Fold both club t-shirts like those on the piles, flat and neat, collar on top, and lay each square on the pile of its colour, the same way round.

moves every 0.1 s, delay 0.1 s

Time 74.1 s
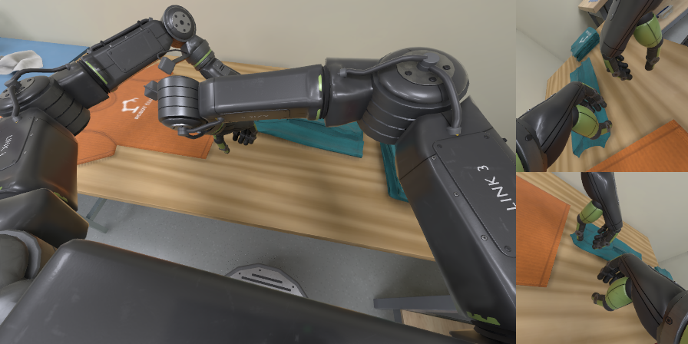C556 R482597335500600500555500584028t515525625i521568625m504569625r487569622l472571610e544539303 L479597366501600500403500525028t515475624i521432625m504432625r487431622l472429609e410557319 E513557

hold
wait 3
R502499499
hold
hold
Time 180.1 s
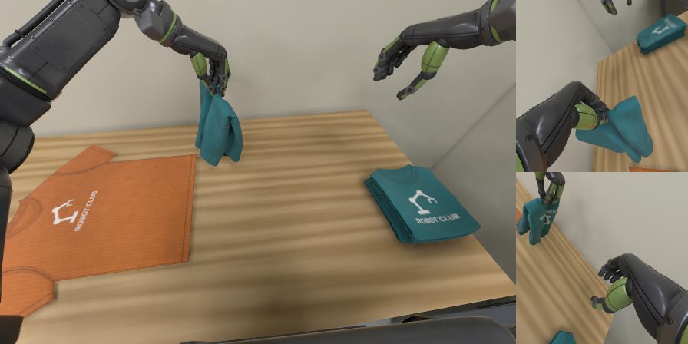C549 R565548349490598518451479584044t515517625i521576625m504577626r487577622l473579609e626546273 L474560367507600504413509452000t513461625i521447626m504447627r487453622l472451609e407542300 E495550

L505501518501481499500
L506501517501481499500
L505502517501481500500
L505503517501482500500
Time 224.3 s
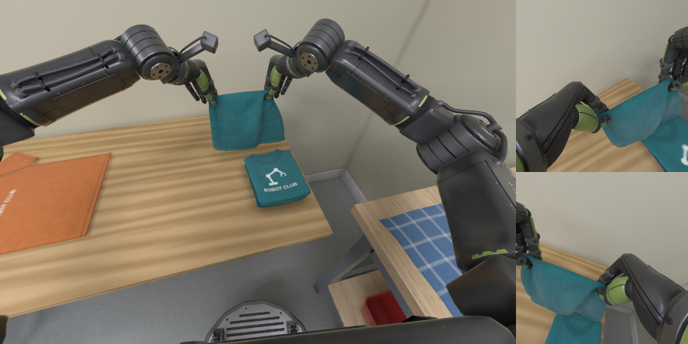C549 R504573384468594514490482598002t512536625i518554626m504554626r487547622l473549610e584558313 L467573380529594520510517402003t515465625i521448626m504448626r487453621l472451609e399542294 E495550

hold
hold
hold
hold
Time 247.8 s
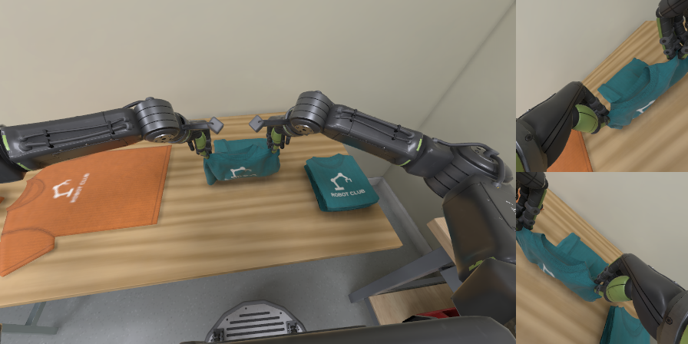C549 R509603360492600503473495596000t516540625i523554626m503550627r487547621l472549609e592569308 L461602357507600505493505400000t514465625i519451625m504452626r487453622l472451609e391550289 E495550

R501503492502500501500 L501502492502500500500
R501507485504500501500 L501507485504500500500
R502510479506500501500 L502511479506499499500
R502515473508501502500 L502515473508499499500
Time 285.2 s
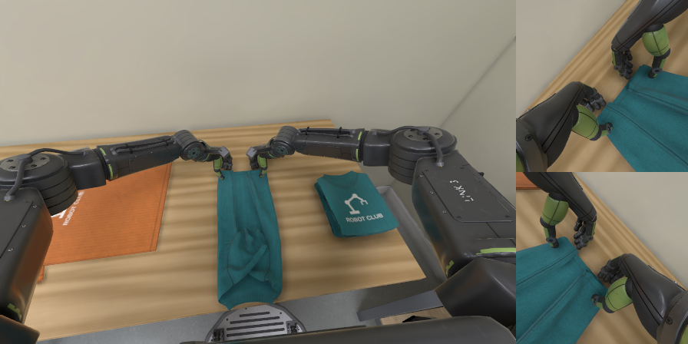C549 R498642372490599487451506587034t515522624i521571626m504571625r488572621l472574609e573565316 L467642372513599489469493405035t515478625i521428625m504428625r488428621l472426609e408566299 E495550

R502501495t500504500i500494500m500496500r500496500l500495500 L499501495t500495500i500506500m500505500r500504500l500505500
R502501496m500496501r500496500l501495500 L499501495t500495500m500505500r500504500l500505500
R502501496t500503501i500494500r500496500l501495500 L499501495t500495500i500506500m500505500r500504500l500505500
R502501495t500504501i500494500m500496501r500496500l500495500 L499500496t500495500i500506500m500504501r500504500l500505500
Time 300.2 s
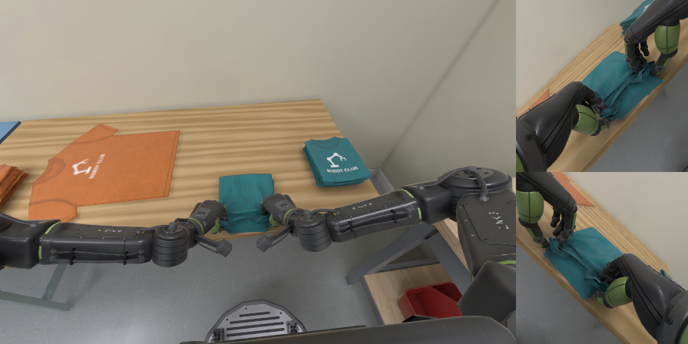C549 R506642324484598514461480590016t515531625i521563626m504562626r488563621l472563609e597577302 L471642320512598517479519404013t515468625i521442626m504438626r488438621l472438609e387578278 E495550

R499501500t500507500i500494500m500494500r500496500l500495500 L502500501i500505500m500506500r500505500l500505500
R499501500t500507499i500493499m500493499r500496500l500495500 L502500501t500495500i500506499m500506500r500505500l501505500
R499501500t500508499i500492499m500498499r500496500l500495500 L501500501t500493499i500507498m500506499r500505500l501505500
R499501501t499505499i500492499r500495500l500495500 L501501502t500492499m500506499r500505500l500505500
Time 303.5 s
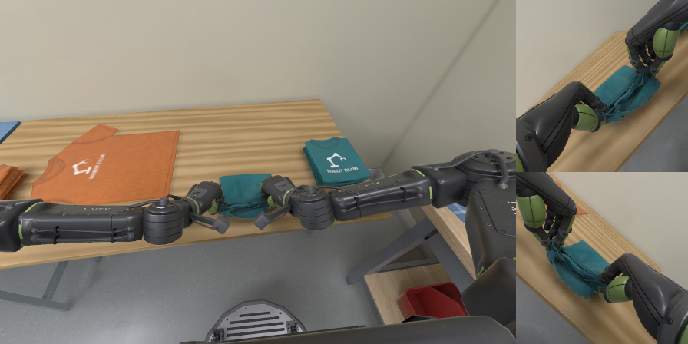C549 R505627329483598514463481591003t515538626i521555627m504556626r487548622l473549609e598568304 L471627327514597517482520404000t516462625i523449626m505450625r488453622l472451609e385569280 E495550

R500471514500505504500 L498471514500495496500
R500470516499505504500 L497470516500495496500
R500471518498505504500 L497471518499495496500
R499471521497505503500 L497472521498495496500
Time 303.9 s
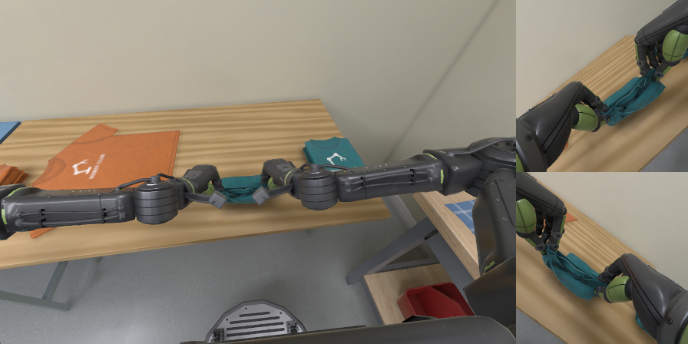C549 R505615336478597514471480594003t515538625i521555627m504556626r487548622l473549609e599561305 L470615333519596518490520403000t516462625i523449626m505450625r488453622l472451609e384563281 E495550

R499472523497505503500 L498473522497495497500e503482507
R499472523497505503500 L498473522497495497500e505481508
R500472521496505503500 L498471521497495496500e504484506
R501471517496504503500 L498472517497496496500e504484505
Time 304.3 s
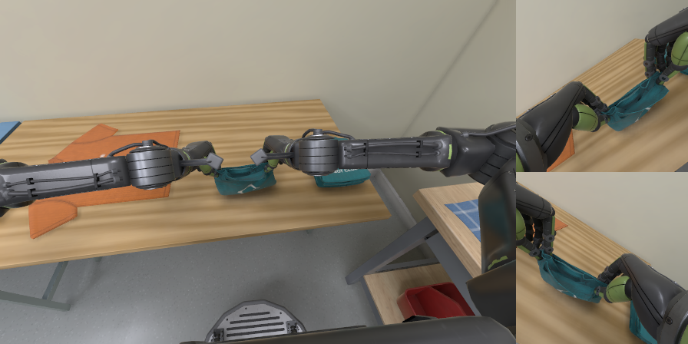C549 R504603346474596512479483596003t515538625i521555627m504556626r487548622l473549609e598555306 L469603342523596516498517401000t516462625i523449626m505450625r488453622l472451609e386556283 E495550

R502469514497504503500e499482500 L500470514498497497500e504484505
R505469511498504502500e501481499 L503469511498497498500
R507468509498503501500 L505469509498497499500
R508470508498502501500 L507470508498497499500
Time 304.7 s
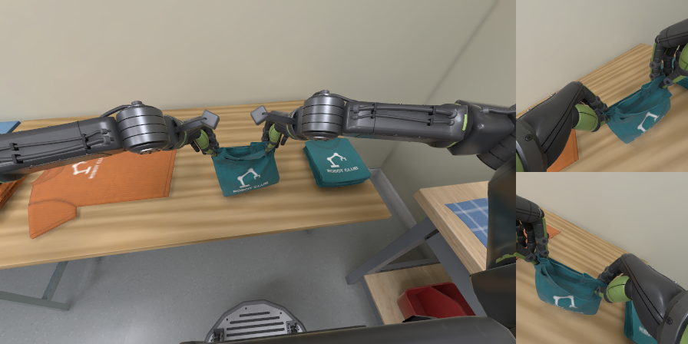C549 R505591352471595508486487598003t514538625i521555627m504556626r487548622l473549609e598547306 L469591349527595514504513401000t516462625i523449626m505450625r488453622l472451609e387549285 E495550

R508474506498502501500 L508474506498498499500
R507480504498502501500 L507479503498498499500
R505485501 L504485501
R503491500 L502491500
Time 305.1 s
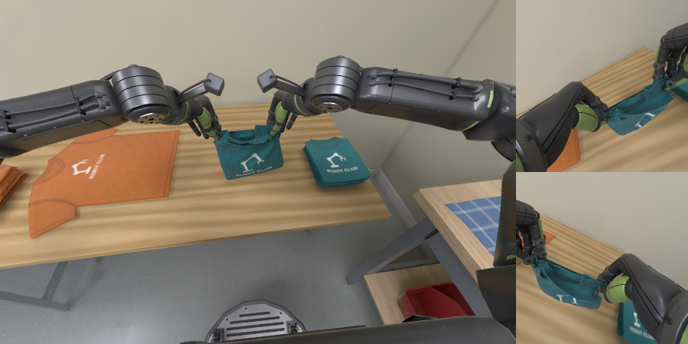C549 R508580355470595506489490599003t514538625i521555627m504556626r487548622l473549609e599542305 L472580352528595511508510401000t516462625i523449626m505450625r488453622l472451609e391544289 E495550

R501495499500501500500
hold
R500499499 L500499499
hold
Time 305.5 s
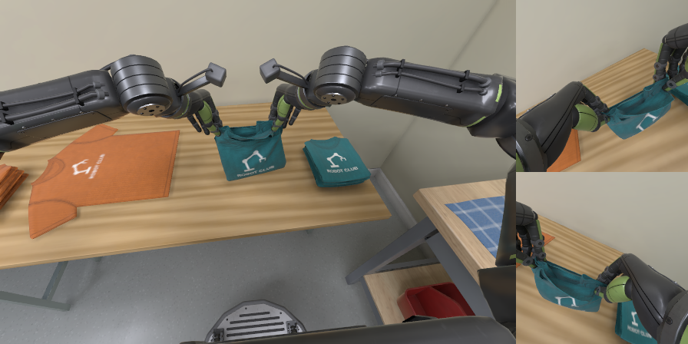C549 R508578355470595506490491599003t514538625i521555627m504556626r487548622l473549609e600541305 L473578352528595511509509401000t516462625i523449626m505450625r488453622l472451609e392543289 E495550

hold
hold
hold
hold
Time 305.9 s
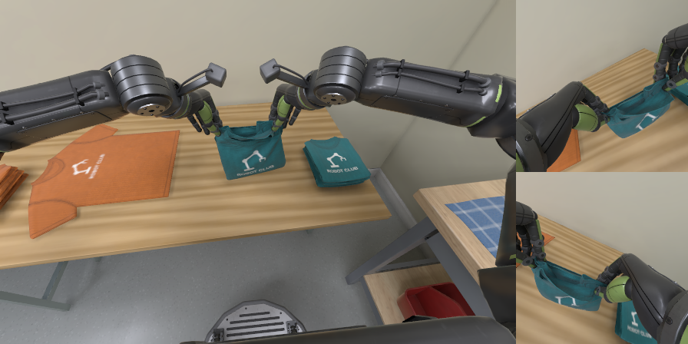C549 R508578355470595506490491599003t514538625i521555627m504556626r487548622l473549609e600541305 L473578352528595511509509401000t516462625i523449626m505450625r488453622l472451609e392543289 E495550

hold
hold
hold
hold
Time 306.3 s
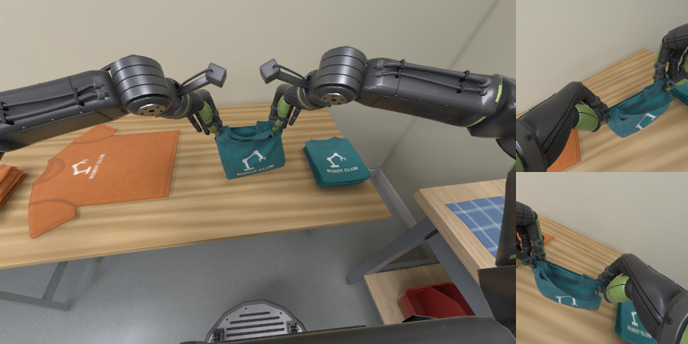C549 R508578355470595506490491599003t514538625i521555627m504556626r487548622l473549609e600541305 L473578352528595511509509401000t516462625i523449626m505450625r488453622l472451609e392543289 E495550

hold
hold
hold
hold
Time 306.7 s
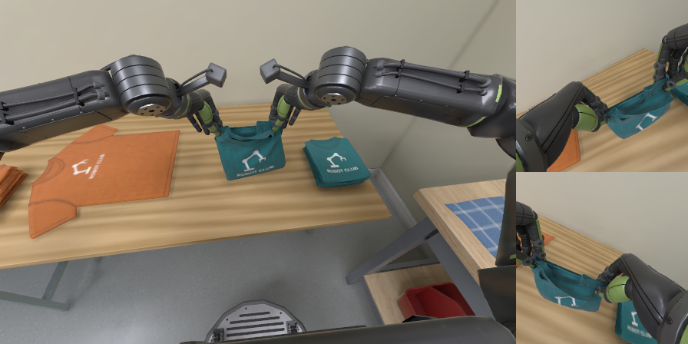C549 R508578355470595506490491599003t514538625i521555627m504556626r487548622l473549609e600541305 L473578352528595511509509401000t516462625i523449626m505450625r488453622l472451609e392543289 E495550

B502497499
B506488496
B512474491
B518462486
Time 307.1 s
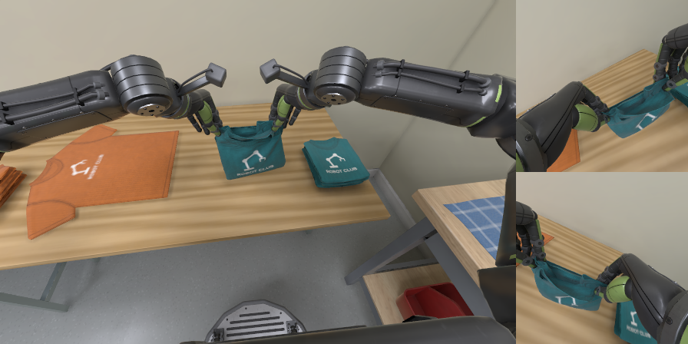C549 R509577356470595506490490599003t514538625i521555627m504556626r487548622l473549609e601541306 L473578352529595512509510401000t516462625i523449626m505450625r488453622l472451609e393543290 E495550

B523453483
B526448482
B526447482
B524450482
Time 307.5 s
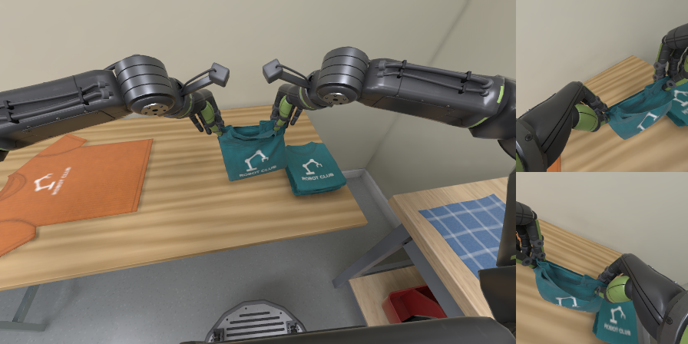C549 R509578356470595506490491599003t514538625i521555627m504556626r487548622l473549609e600541304 L473578353528595511508509401000t516462625i523449626m505450625r488453622l472451609e393543290 E495550

B521457485
B516468489
B510480493
hold
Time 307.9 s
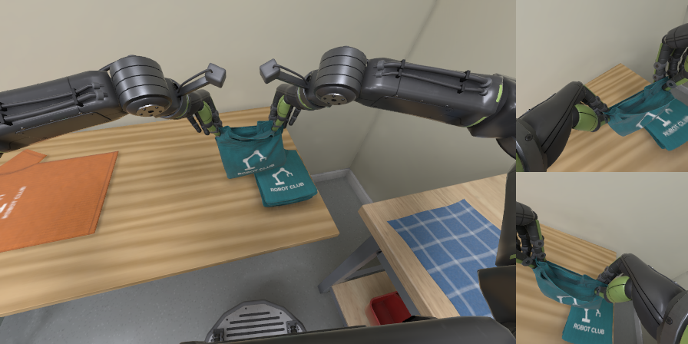C549 R508578355469595506490491599003t514538625i521555627m504556626r487548622l473549609e598541304 L472578351528595511509509401000t516462625i523449626m505450625r488453622l472451609e390543288 E495550

hold
hold
hold
hold
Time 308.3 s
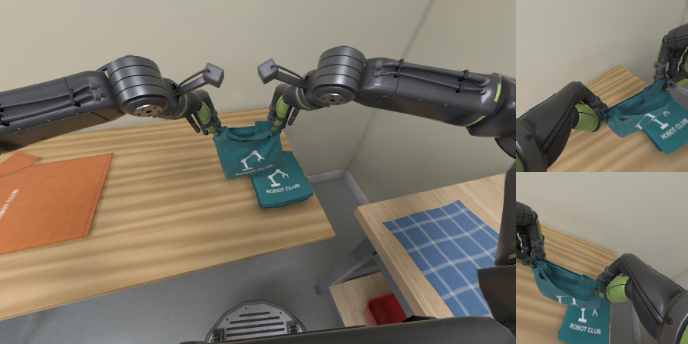C549 R508577355470595506490490599003t514538625i521555627m504556626r487548622l473549609e600541305 L472578352528595512509510401000t516462625i523449626m505450625r488453622l472451609e392543289 E495550

hold
hold
hold
L499498498
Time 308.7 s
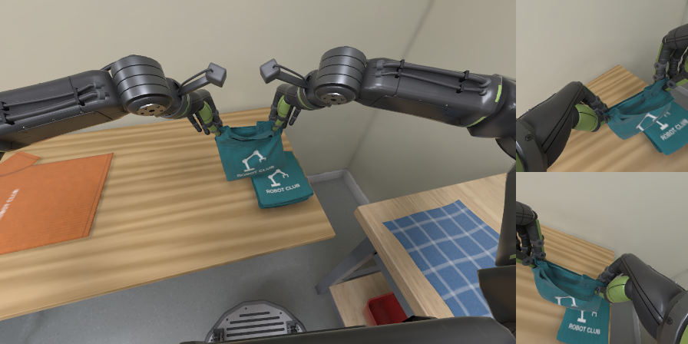C549 R508578355470595506490491599003t514538625i521555627m504556626r487548622l473549609e599541304 L473578352528595511509509401000t516462625i523449626m505450625r488453622l472451609e391543289 E495550

hold
R500499499 L500499499
hold
hold
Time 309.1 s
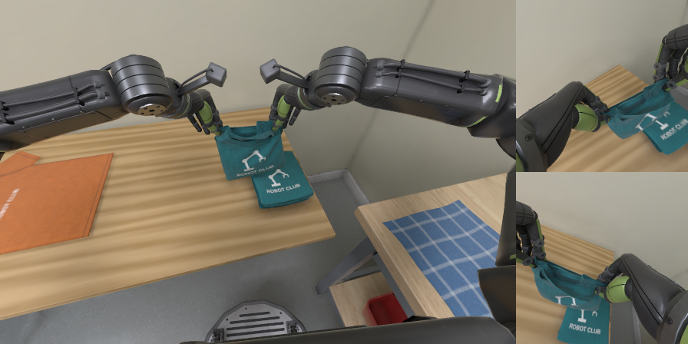C549 R508578355470595506490491599003t514538625i521555627m504556626r487548622l473549609e600541305 L473578352528595511509509401000t516462625i523449626m505450625r488453622l472451609e392543289 E495550

hold
hold
hold
hold
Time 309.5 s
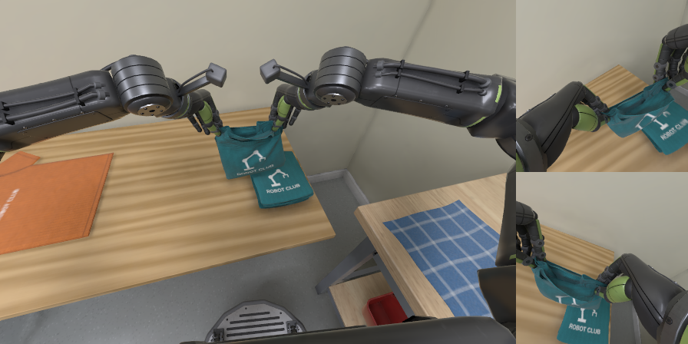C549 R508578355470595506490491599003t514538625i521555627m504556626r487548622l473549609e600541305 L473578352528595511509509401000t516462625i523449626m505450625r488453622l472451609e392543289 E495550

hold
hold
R501499497 L501499497
R503499495 L503499495
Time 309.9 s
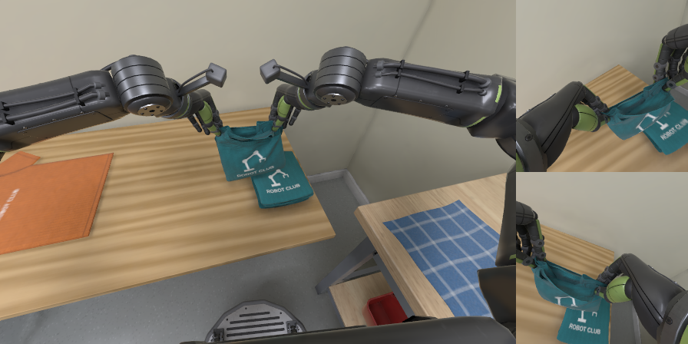C549 R508578355470595506490491599003t514538625i521555627m504556626r487548622l473549609e600541305 L473578352528595511509509401000t516462625i523449626m505450625r488453622l472451609e392543289 E495550

R507499492500499500500 L507499491500499500500
R510499489 L510499488
R514499486500498500500 L513498484500499500500
R517499483500498500500 L516498482500498500500
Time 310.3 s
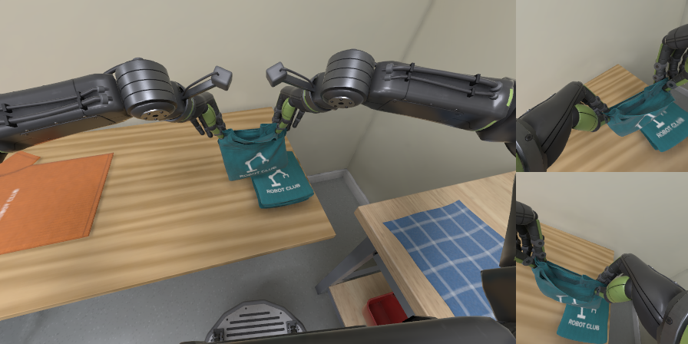C549 R511578353470595506489491599003t514538625i521555627m504556626r487548622l473549609e603542302 L475578349528595512509509401000t516462625i523449626m505450625r488453622l472451609e393542290 E495550

R520499480500498500500 L519499478500498500500
R521499479500497500500 L521500476500497500500
R522499478500497500500 L522500475500497500500
R522500478500497500500 L522500475500497500500e520494513
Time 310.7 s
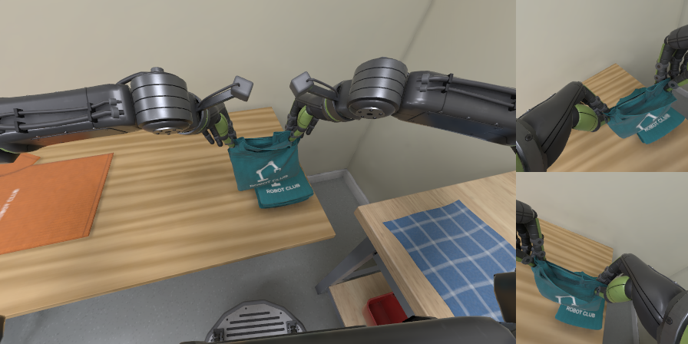C549 R519578345470595505485490598003t514538625i521555627m504556626r487548622l473549609e611543295 L483578341528595513513509401000t516462625i523449626m505450625r488453622l472451609e398541294 E495550

R521501480499497500500 L521500476500497500500e520491512
R520501481499497500500 L520500477500497500500
R519501483500497499500 L519501479500497500500
R517502485500497499500 L518502481500497500500
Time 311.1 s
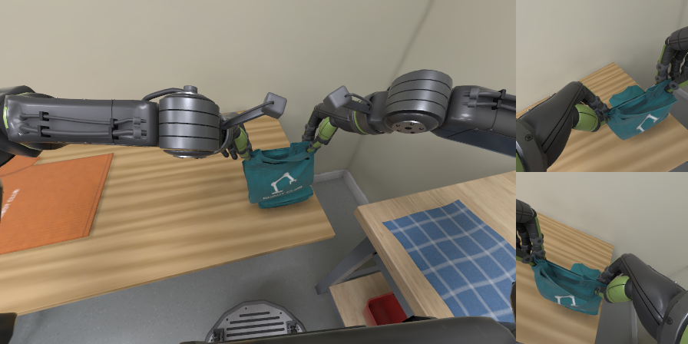C549 R529579337469595503481491598003t514538625i521555627m504556626r487548622l473549609e620545283 L493579331527595514517510402000t516462625i523449626m505450625r488453622l472451609e407538300 E495550

R516508486499497500500 L517505483499498499500
R516516488499497500500 L516510483499498499500
R514525489499497499500 L516521484499498500500
R512529491499497499500 L515529486499498500500
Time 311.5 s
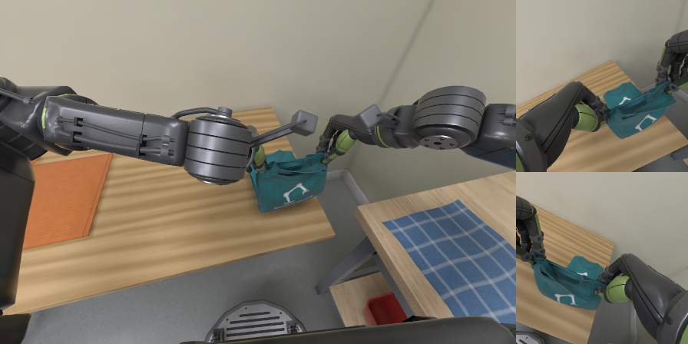C549 R536583331469595501477491597003t514538625i521555627m504556626r487548622l473549609e626548273 L500581324527595515521509403000t515462625i523449626m505450625r488453622l472451609e417539305 E495550

R508524496498497500500 L511527490499498500500e519514507
R502514503498498499500 L505519497498499499500e508510503
R495505516497498499500 L498509512497500499500e493506499
R491501528496498499500 L492503526496501499500e483504496
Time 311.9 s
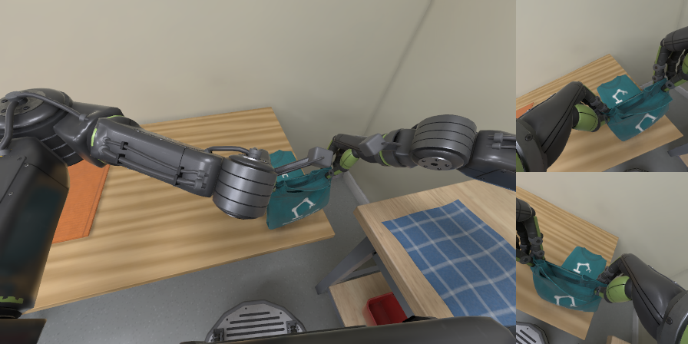C549 R540593330470595498473493596003t514538625i521555627m504556626r487548622l473549609e627550268 L505593320527595514524507403000t515462625i523449626m505450625r488453622l472451609e424545308 E495550

R490501534495499498500 L489501533495501499500e481503494
R490500534495499498500e484497532 L489500535495502499500e482501494
R491502529494498498500e484496528 L491502531494502499500
R493500525495498498500e483494525 L493501527495502498500
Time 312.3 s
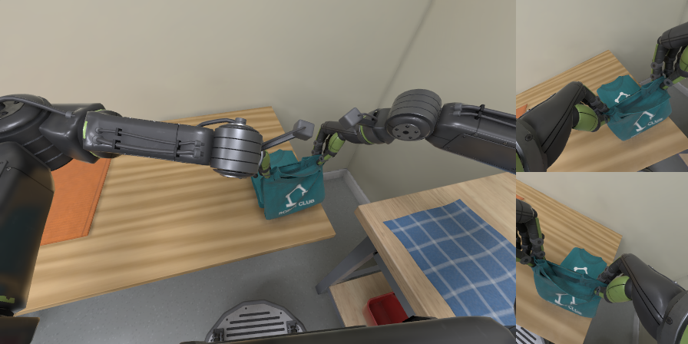C549 R537594343472596490471502596003t514537626i521554627m504556626r487548622l473549609e622549281 L502594333528596506522499402000t515462625i523449626m505450625r488453622l472451609e418545305 E495550

R494506521495499498500e484499522 L493506523495502498500
R495504518496499499500 L493505520496501499500
R495503514497499499500 L495503515496501499500
R496503511498499499500 L496503511497501499500
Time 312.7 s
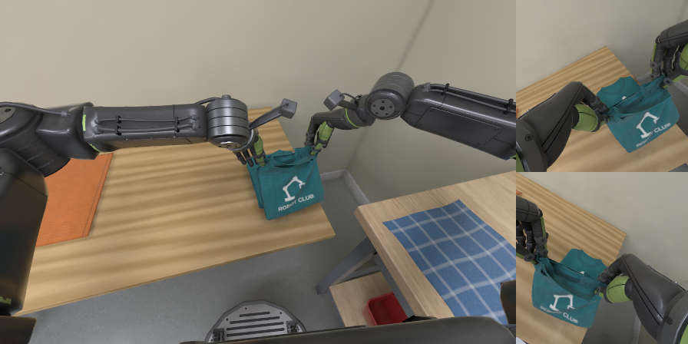C549 R534596353475595482468510594003t514537626i521554626m504556626r487547622l473549609e615548290 L499596344530595498520491402000t515462625i523449626m505450625r488453622l472451609e415548304 E495550

R497501507 L497502507
R498500503 L497501503499500500500
R499499501500500500500 L498499501
hold
